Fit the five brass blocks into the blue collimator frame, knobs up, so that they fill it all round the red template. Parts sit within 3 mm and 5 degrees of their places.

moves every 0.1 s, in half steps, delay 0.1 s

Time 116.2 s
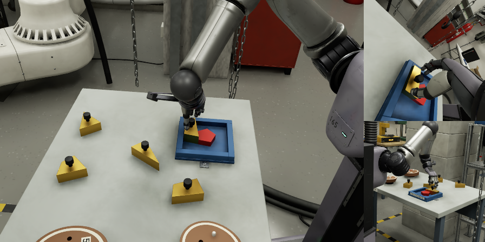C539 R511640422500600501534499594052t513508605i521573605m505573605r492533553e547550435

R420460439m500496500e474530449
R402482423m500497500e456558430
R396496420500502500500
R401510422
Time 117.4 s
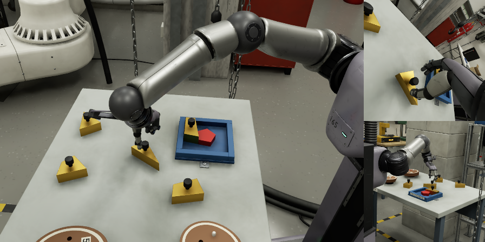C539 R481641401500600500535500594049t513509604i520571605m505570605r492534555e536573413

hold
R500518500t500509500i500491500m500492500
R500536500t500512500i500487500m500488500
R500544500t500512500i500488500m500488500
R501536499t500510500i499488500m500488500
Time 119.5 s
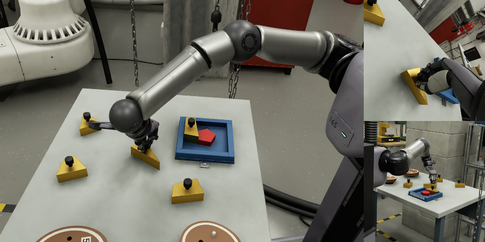C539 R481648401500600500535500594007t512529604i521549605m505548605r492532550e535577412

hold
hold
hold
hold
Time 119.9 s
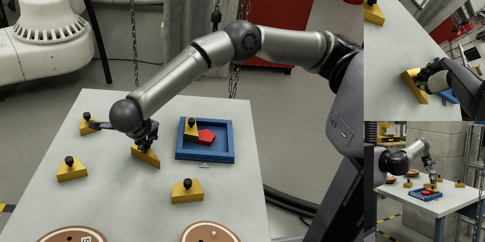C539 R481648401500600500535500594007t512529604i521549605m505548605r492532550e535577412

hold
hold
R504476498
R504456498e505478510
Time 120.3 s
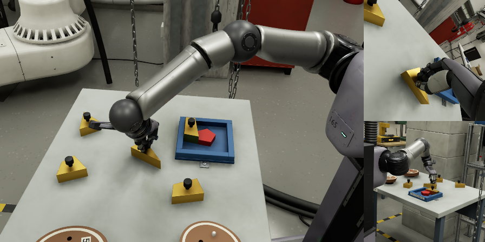C539 R481648401500600500535500594007t512529604i521549605m505548605r492532550e535577412

R503422500500498500500e509462514
R506396503500492500500
R520384513500474500500
R543390527500456500500
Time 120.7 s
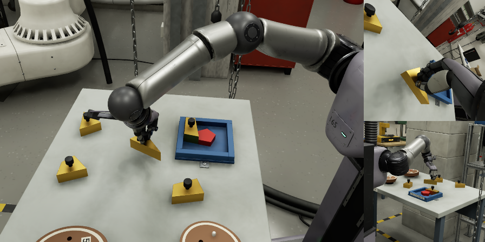C539 R481638401500600500533500594007t512529604i521549605m505548605r492532550e536572413

R574420547501442501500e564368581
R597450563501436501500e576378600
R612476571500434500500e583396610
R617490573499432499500e589416610
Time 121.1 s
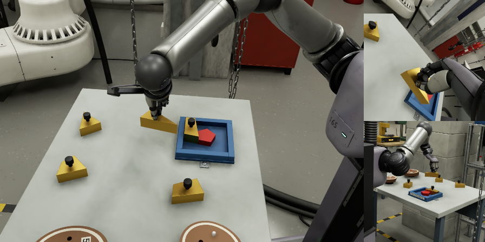C539 R493624410499600500500500600007t512529604i521549605m505548605r492532550e550546430

R617496573500432500500e595434615
R617498573499432501500
R613508569499434501500
R604520561497440503500e589488607
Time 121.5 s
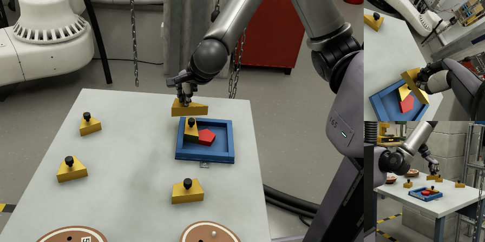C539 R509623421498600499465500594007t512529604i521549605m505548605r492532550e562538444

R578532542497456503500e557504577
R548536522497472503500
R523526508499486501500
R507512501
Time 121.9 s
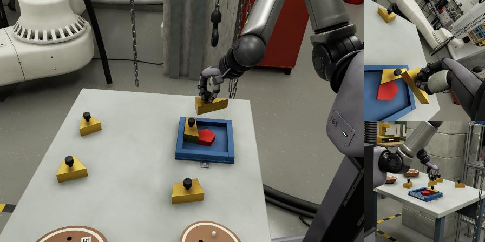C539 R524629430496600496439501579007t512529604i521549605m505548605r492532550e574537459

hold
hold
hold
hold
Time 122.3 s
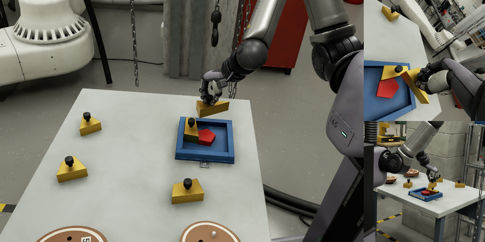C539 R524630430497600496438501578007t512529604i521549605m505548605r492532550e573537460

hold
hold
R500496497
hold
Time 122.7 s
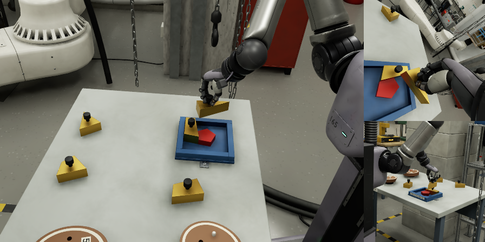C539 R524630430497600496438501578007t512529604i521549605m505548605r492532550e573537460

hold
hold
R500496497506508500500
R501500496508516500500
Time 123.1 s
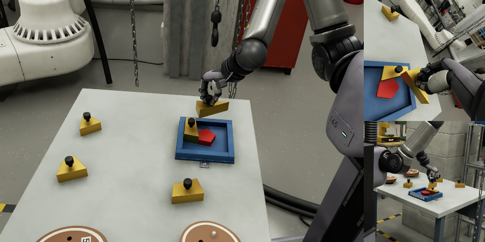C539 R524631430497600496438501579007t512529604i521549605m505548605r492532550e573537459

R500524494508516500500
R501546496
R501550499e455518475
R503538500
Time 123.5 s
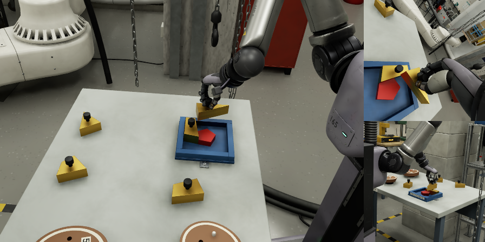C539 R524634429497600501444498583007t512529604i521549605m505548605r492532550e568537453

R501530499
R503530497
R503530497
R501528499
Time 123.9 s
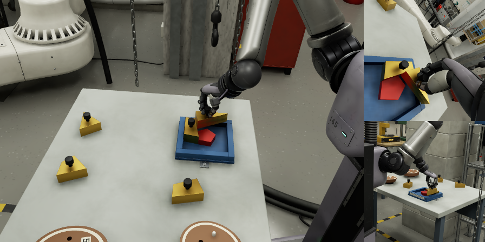C539 R524641430497600501445498583007t512529604i521549605m505548605r492532550e562540451

R501522499
R501518499
hold
hold
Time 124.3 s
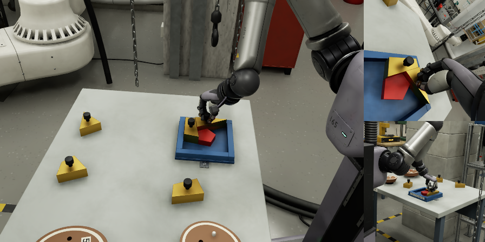C539 R524646430497600501445498583007t512529604i521549605m505548605r492532550e558542448

hold
R503500500
R503500500
hold
R501504499t501507498i499496499m500497499
R503504497500504500500t499500500i500499500m500499500
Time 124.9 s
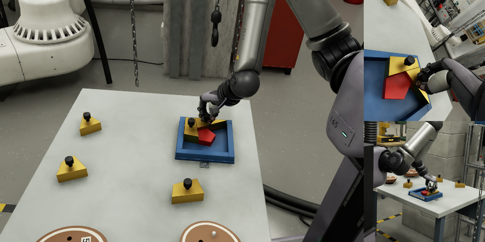C539 R524647429497600501444497583007t512529604i521549605m505548605r492532550e558542448

Rt500498500i500502500m500502500
R503504497500504500500t500497500i500503500m500503500
Rt500497500i500505500m500505500
Rt501492500i501510500m500511500r500500502
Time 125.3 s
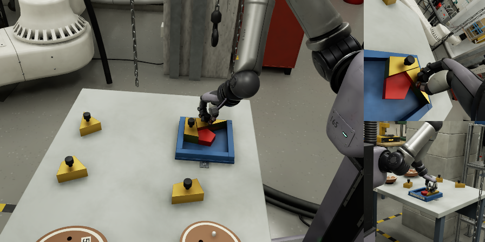C539 R524647429497600501446497584010t512527604i521550605m505549604r492532550e557543448

R501492499t501484500i500519500m500518500r500501504
R501476499t501485501i500523500m500523500
R498450490500502500500i498517500r500502503e533480517
R496426475500506500500t500495500i499505500m501506500r500501502e542474514
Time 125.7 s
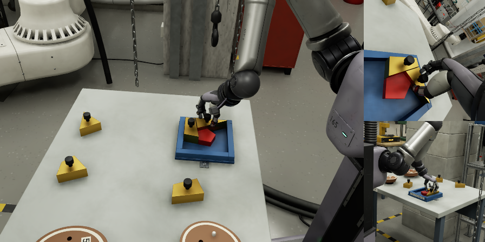C539 R524646429497600501446497584039t513514604i521567605m505566605r492532553e558542448

R488426448500510500500i499498501m501499501r500501502
R480446413500514500500m500497501
R473472385501516499500t500499500i500497500
R469490368501516499500e452516396
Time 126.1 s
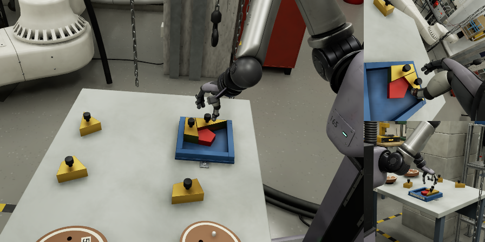C539 R522635422496600501451497587049t513510604i520571606m505571605r492534555e562538446

R469498362499516499500m500499500e452528396
R471500364499516499500e456534397
R471500367499516499500e463540395
R471500367499516499500e469546398
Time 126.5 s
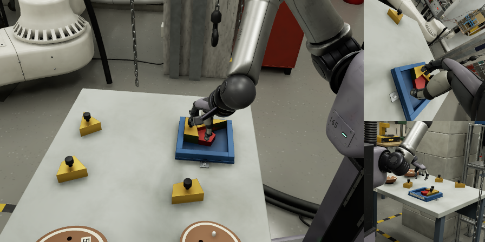C539 R516633400497600502459497591048t512509604i520569605m505570605r492534555e554542428

R471506370497516497500e472554401
R473516377497516497500e477562405
R478530400497512497500e479562420
R486540435496508499500e482554445
